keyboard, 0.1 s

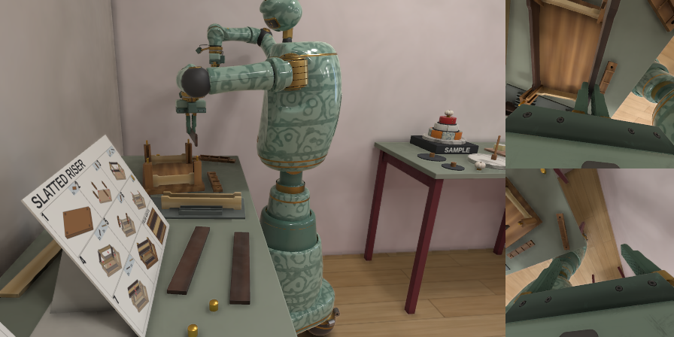R -179 114 1759, 0 100 1, 1 -1 100, 110. L -233 289 1354, 0 100 0, 95 0 30, 8. Base. Camera 485, 1 31 95, 100 -4 0

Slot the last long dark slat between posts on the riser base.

L> f5 w1 x7
